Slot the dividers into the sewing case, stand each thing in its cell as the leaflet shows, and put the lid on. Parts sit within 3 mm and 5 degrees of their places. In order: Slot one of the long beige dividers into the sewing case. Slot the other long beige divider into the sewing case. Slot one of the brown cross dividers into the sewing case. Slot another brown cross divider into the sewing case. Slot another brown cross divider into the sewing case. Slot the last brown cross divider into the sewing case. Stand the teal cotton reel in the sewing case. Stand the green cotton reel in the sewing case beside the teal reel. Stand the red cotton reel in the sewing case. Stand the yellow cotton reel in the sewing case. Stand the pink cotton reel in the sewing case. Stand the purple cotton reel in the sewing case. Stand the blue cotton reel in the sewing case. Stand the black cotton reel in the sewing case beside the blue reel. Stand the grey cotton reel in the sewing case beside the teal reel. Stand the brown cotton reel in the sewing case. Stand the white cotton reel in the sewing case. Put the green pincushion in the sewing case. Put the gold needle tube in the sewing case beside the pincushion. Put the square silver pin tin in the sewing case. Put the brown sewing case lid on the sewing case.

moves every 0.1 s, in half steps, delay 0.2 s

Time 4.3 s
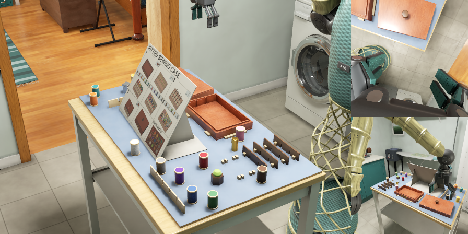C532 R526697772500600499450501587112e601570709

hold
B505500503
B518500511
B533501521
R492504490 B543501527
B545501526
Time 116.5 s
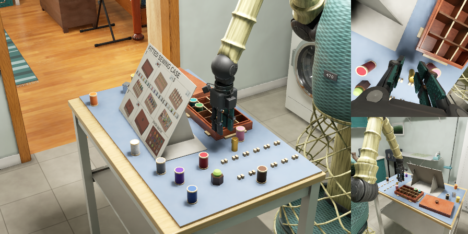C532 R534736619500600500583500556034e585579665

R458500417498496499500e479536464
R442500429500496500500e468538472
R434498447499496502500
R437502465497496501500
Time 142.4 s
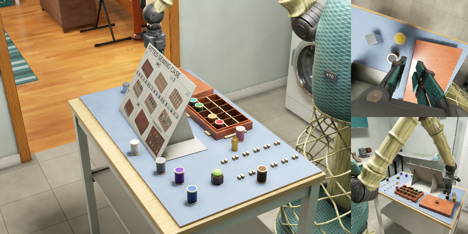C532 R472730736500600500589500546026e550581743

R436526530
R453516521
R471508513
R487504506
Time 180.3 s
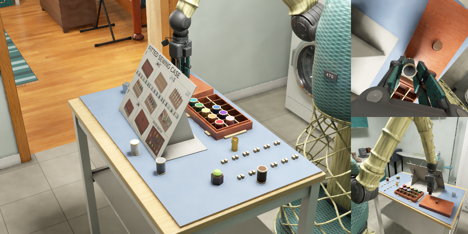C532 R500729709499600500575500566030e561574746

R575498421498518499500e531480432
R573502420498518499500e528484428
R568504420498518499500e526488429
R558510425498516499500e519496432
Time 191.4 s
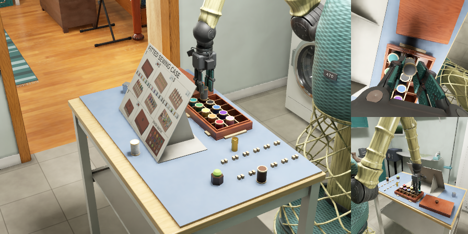C532 R521735690500600499589500546030e566570721

R502524501
R500512500
hold
hold
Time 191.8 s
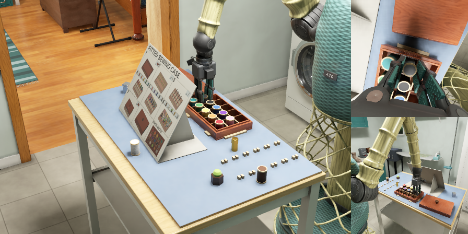C532 R521743690501600500589500546030e560574715

hold
hold
R500502500499500502510
R500502500499500502505
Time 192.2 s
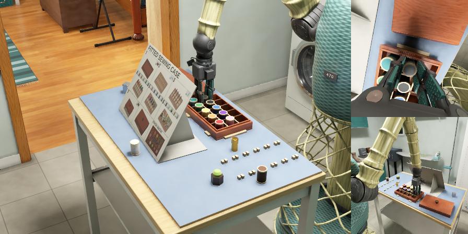C532 R521743690501600500589500546030e559574715

R501500498500500500500
R501498498
hold
hold
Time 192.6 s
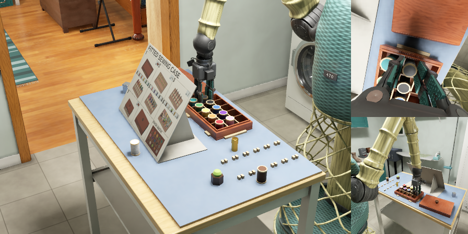C532 R521744690500600499589500546035e559574715

R500478500
R500458496
R509448477e541474517
R517452455e542476499
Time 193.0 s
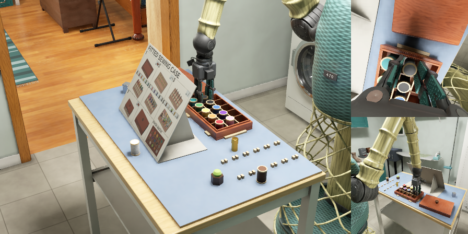C532 R521742690500600499589500546035e561573716

R523468430e535484467
R529486411e525494443
R532494403e520500435
R533498401e519504437
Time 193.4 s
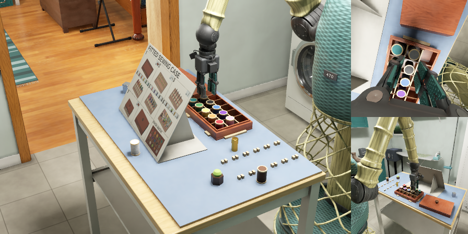C532 R524732681500600499589500546035e570568715

R534500404e518506438
R534500404e518508438
R533500401e517508440
R533500401e518512441
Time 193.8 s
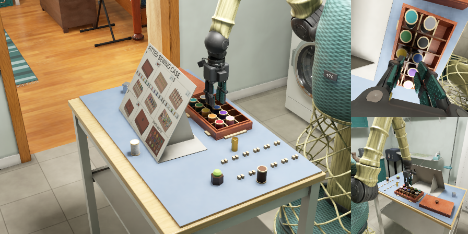C532 R531731660500600500589500546035e575569699

R532500403e520512442
R532500403e520514442
R532500403e520516442
R532500403e522516443
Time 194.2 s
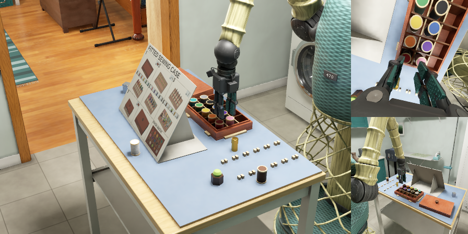C532 R539731638500600500589500546035e580571685

R532500403499500502500e523518446
R533502401
R534502404
R532500403
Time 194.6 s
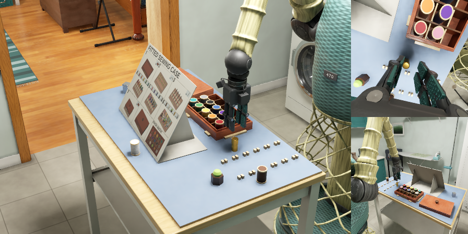C532 R546731617500600500589500546035e586575672

R532500403e507524457
R534502404e488528465
R531504404e475530471
R532506407e465536472
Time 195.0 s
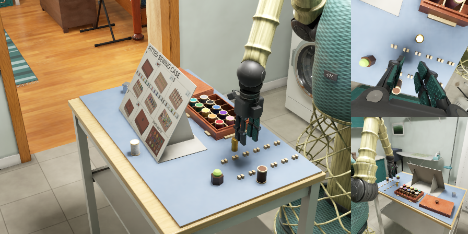C532 R553731595499600501589500546035e590580660

R529510415e471536471
R523514430e473536470
R513522459e478528478
R505526484
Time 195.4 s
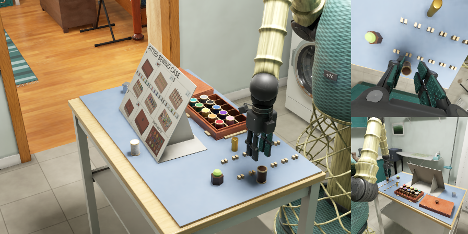C532 R560733575500600501589500546035e585587653

R501516498
hold
hold
hold
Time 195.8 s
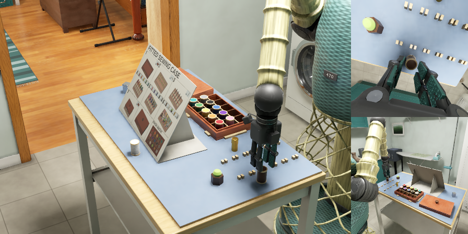C532 R561737570500600500589500546035e582592649

hold
R501516505500500500511
R503530511
R502534508
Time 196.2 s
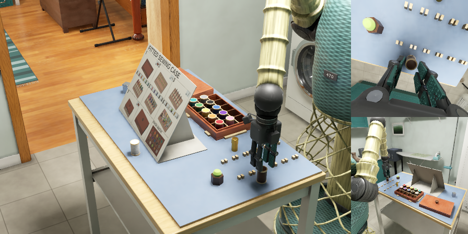C532 R561737570500600500589500546036e582592649

R501528503
R500516500
hold
hold
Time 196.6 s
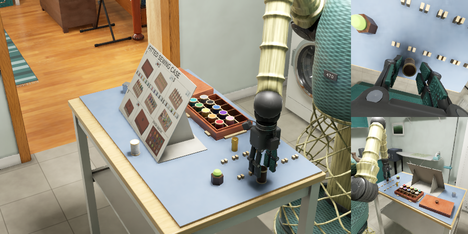C532 R562744571500600500589500546046e582595646

hold
R500500500500500500481
hold
hold
hold
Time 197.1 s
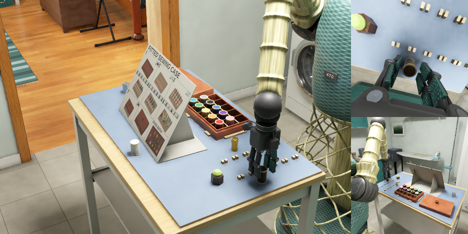C532 R562744571500600500589500546046e582595646

hold
R503500499500500500496
hold
R500498500
hold
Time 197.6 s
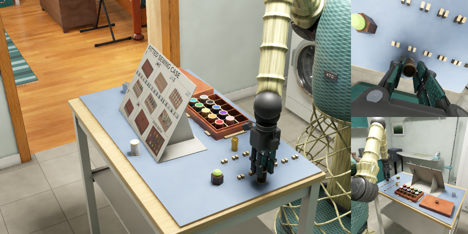C532 R562744571500600500589500546030e582595646

hold
R500480500
R500458504e501478526
R499444525e500462544
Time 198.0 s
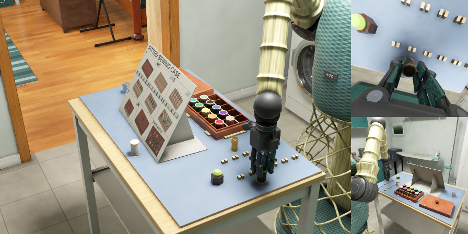C532 R562744571500600500589500546030e582595646

R496442551
R493454575
R490472592
R490484599e488462567
